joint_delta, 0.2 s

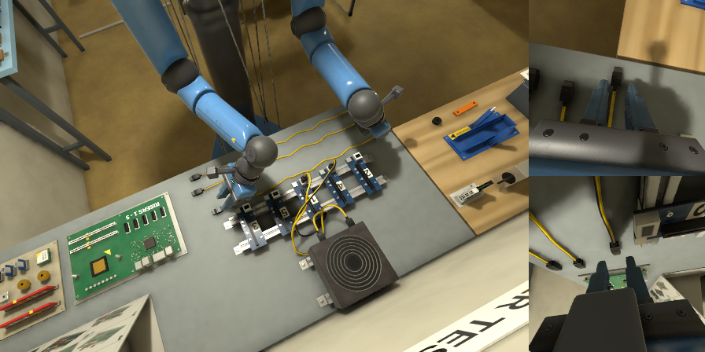R joints -19 9 86 -35 -105 -78, 474 -215 62, 0 -59 -81, 100 0 0, 27. L joints -3 5 90 -32 -97 -89, 465 313 49, -1 53 -85, 100 1 0, 27. Torso joints 791. Base. Camera 762 -170 777, -39 11 -91, 41 91 -7

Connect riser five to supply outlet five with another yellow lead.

R512495473502536504500 L516500467501535505500 B500500500
